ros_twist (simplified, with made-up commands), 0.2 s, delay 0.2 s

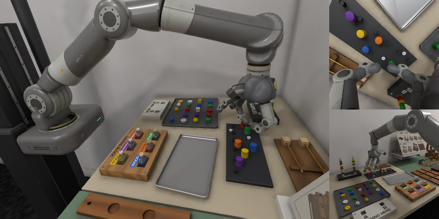R 763 16 62, -2 2 -100, -50 86 3, 14, tips 0 -20 158, 30 124 157, 0 18 160, -30 124 157. Base. Camera 606 -521 391, -20 88 -43, 98 17 -11

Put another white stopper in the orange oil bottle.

twist: {linear: {x: 0.000, y: -0.001, z: 0.002}, angular: {x: 0.01, y: -0.01, z: -1.67}}
gripper: {position: 0.015}
thumb: {thumb_x: 0.000, thumb_y: 0.000, thumb_z: 0.000}
index: {index_x: 0.000, index_y: 0.000, index_z: 0.000}
middle: {middle_x: 0.000, middle_y: 0.000, middle_z: 0.000}
ring: {ring_x: 0.000, ring_y: 0.000, ring_z: 0.000}
cmd_vel: {linear: {x: 0.000, y: 0.000}, angular: {z: 0.00}}
